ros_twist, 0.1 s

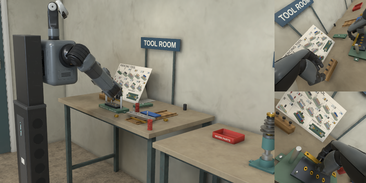R 556 101 875, 2 2 -100, 100 -3 2, 8, tips 17 34 124, 24 58 125, 6 58 124, -14 43 56. L 570 390 1013, -1 0 -100, -89 46 0, 18, tips 17 -30 123, 25 -64 124, 6 -64 125, -13 -40 67. Base. Camera -763 -1735 1393, 63 75 -20, 77 -64 1

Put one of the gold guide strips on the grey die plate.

right_twist: {linear: {x: 0.004, y: -0.015, z: -0.026}, angular: {x: -0.12, y: -0.01, z: 0.09}}
right_gripper: {position: 0.000}
right_thumb: {thumb_x: 0.000, thumb_y: 0.000, thumb_z: 0.000}
right_index: {index_x: 0.000, index_y: 0.000, index_z: 0.000}
right_middle: {middle_x: 0.000, middle_y: 0.000, middle_z: 0.000}
right_ring: {ring_x: 0.000, ring_y: 0.000, ring_z: 0.000}
left_twist: {linear: {x: 0.000, y: 0.000, z: 0.000}, angular: {x: 0.00, y: 0.00, z: 0.00}}
left_gripper: {position: 0.018}
left_thumb: {thumb_x: 0.000, thumb_y: 0.000, thumb_z: 0.000}
left_index: {index_x: 0.000, index_y: 0.000, index_z: 0.000}
left_middle: {middle_x: 0.000, middle_y: 0.000, middle_z: 0.000}
left_ring: {ring_x: 0.000, ring_y: 0.000, ring_z: 0.000}
cmd_vel: {linear: {x: 0.000, y: 0.000}, angular: {z: 0.00}}
